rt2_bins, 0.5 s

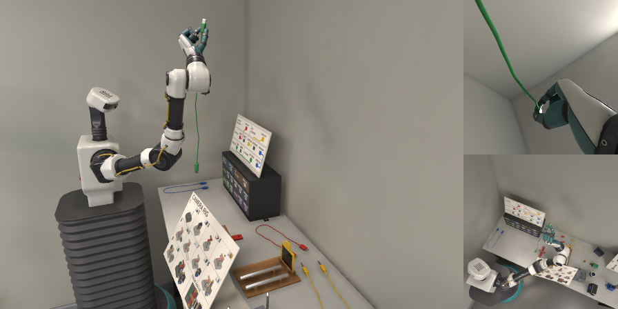R 419 -379 881, 64 34 69, -66 71 26, 3, tips 15 34 125, 16 58 126, 7 45 62, -10 43 56, -22 42 50. Base. Camera 115 -1471 824, 33 88 -33, 93 -35 -2

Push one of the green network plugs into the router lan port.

0 94 91 127 135 111 125 255 127 125 130 127 131 130 128 128 128 128 128 128 128 128 128 128 128 128
